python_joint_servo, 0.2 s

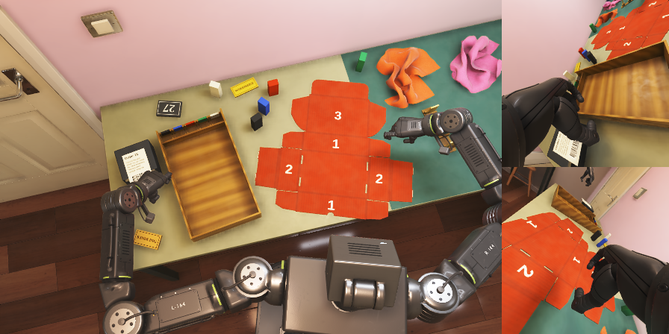R joints 74 49 -73 81 118 -69 -63, 547 -178 131, 1 14 -99, 5 99 14, 25, tips 13 13 92, 13 64 92, 5 37 62, -8 34 55, -18 33 50. L joints 83 120 -84 110 119 -58 -43, 313 511 176, 2 -3 -100, -90 43 -3, 24, tips 13 -13 92, 13 -64 92, 5 -37 62, -8 -34 55, -18 -33 49. Torso joints 639. Base. Camera 0 159 1448, 30 7 -95, 10 -99 -5
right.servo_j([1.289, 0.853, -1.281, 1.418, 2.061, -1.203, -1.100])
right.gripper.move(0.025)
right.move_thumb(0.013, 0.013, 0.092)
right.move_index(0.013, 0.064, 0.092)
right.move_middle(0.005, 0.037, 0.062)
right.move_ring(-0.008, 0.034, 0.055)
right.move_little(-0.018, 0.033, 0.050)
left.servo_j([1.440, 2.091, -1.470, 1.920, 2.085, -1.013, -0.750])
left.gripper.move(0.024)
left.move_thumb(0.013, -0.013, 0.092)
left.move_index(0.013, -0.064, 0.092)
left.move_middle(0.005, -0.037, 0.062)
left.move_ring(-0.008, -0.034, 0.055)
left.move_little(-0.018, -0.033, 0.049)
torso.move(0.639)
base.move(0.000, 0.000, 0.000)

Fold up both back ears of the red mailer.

right.servo_j([1.273, 0.855, -1.294, 1.417, 2.058, -1.177, -1.111])
right.gripper.move(0.012)
right.move_thumb(0.014, 0.024, 0.088)
right.move_index(0.015, 0.054, 0.089)
right.move_middle(0.005, 0.037, 0.060)
right.move_ring(-0.008, 0.034, 0.054)
right.move_little(-0.018, 0.033, 0.049)
left.servo_j([1.437, 1.943, -1.476, 1.967, 2.092, -0.991, -0.771])
left.gripper.move(0.011)
left.move_thumb(0.014, -0.025, 0.087)
left.move_index(0.015, -0.054, 0.088)
left.move_middle(0.005, -0.037, 0.060)
left.move_ring(-0.008, -0.034, 0.054)
left.move_little(-0.017, -0.033, 0.048)
